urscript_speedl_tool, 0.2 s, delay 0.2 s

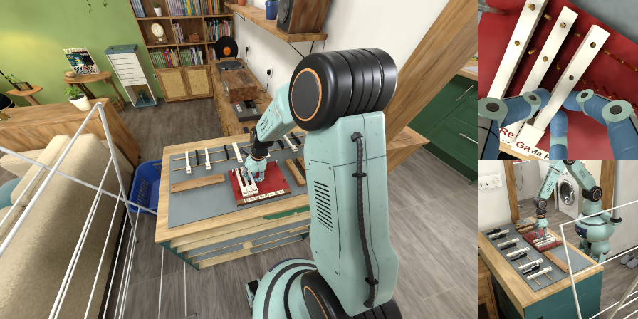R 65 629 439, -7 100 0, 97 6 24, 14, tips 0 -18 147, 11 7 146, -12 8 145. Base. Head -14 49. Camera 687, 0 75 66, 100 0 0

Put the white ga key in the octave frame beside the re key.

speedl(in_tool([0.000, 0.000, 0.000, 0.00, 0.00, 0.00]), a=5)
rq_move(236)
set_thumb([0.000, -0.018, 0.010])
set_index([0.007, 0.017, 0.010])
set_middle([-0.004, 0.010, 0.005])
set_base([0.000, 0.000, 0.00])
set_head([0.00, 0.00])
